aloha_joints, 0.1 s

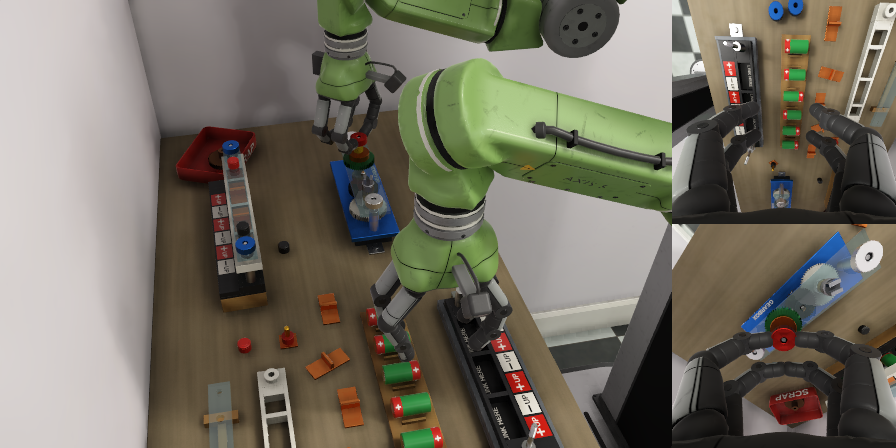R joints 9 -6 21 93 128 137 70, 440 -255 105, 0 0 -100, 65 76 0, 17, tips 19 -16 130, 18 17 130, -18 6 130, -18 -6 130. L joints -5 -22 50 82 125 142 -50, 426 165 150, 0 0 -100, 100 0 0, 55, tips 18 36 146, 18 -36 146, -18 -36 147, -18 36 146. Torso joints 834. Base. Camera 587 585 683, -11 -74 -66, -98 17 -3
[-0.095, -0.390, 0.879, 1.425, 2.177, 2.473, -0.871, 0.44, 0.018, 0.036, 0.146, 0.018, -0.036, 0.146, -0.018, -0.036, 0.147, -0.018, 0.036, 0.146, 0.159, -0.105, 0.358, 1.624, 2.242, 2.387, 1.217, 0.13, 0.019, -0.016, 0.130, 0.018, 0.017, 0.130, -0.018, 0.006, 0.130, -0.018, -0.006, 0.130, 0.834, 0.000, 0.000, 0.000]

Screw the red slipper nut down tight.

[-0.095, -0.390, 0.879, 1.426, 2.177, 2.472, -0.871, 0.44, 0.018, 0.035, 0.146, 0.018, -0.036, 0.147, -0.018, -0.036, 0.147, -0.018, 0.036, 0.147, 0.159, -0.103, 0.360, 1.621, 2.239, 2.392, 1.209, 0.02, 0.019, -0.005, 0.124, 0.018, -0.001, 0.121, -0.018, -0.010, 0.119, -0.018, 0.010, 0.119, 0.834, 0.000, 0.000, 0.000]
